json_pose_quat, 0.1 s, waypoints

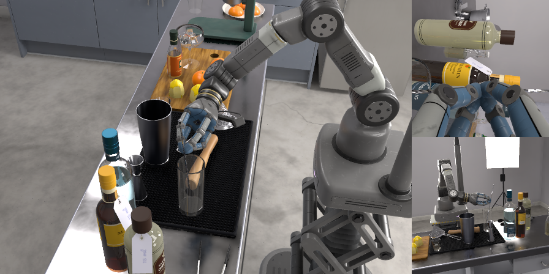R 447 275 221, 19 96 -20, 71 1 71, 0, tips 0 -5 122, 6 0 123, 0 6 123, -6 0 123. Camera 287 1044 915, 11 -75 -65, -99 -17 2
{"arm": {"position": [0.447, 0.275, 0.221], "rotation": [0.176, -0.360, -0.687, -0.606], "gripper": 0.000, "thumb": [0.000, -0.005, 0.122], "index": [0.006, 0.000, 0.123], "middle": [0.000, 0.006, 0.123], "ring": [-0.006, 0.000, 0.123]}}

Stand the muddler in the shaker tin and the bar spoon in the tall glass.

{"arm": {"position": [0.447, 0.275, 0.218], "rotation": [0.178, -0.360, -0.683, -0.610], "thumb": [0.000, 0.013, 0.109], "index": [-0.021, 0.000, 0.101], "middle": [0.000, -0.022, 0.101], "ring": [0.020, 0.000, 0.102]}}
